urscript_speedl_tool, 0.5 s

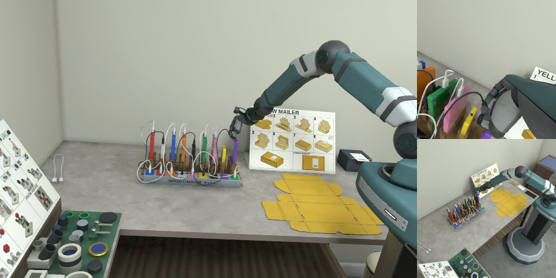R 144 529 1397, -38 93 1, -9 -5 100, 1, tips 18 35 107, 19 55 109, 7 45 63. Base. Camera 707, 4 37 93, 100 -10 0

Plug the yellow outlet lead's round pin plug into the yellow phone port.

speedl(in_tool([-0.024, -0.001, -0.013, -0.01, 0.00, 0.03]), a=5)
rq_move(254)
set_thumb([0.001, -0.002, 0.000])
set_index([0.000, 0.000, 0.000])
set_middle([0.000, 0.000, 0.000])
set_base([0.000, 0.000, 0.000])
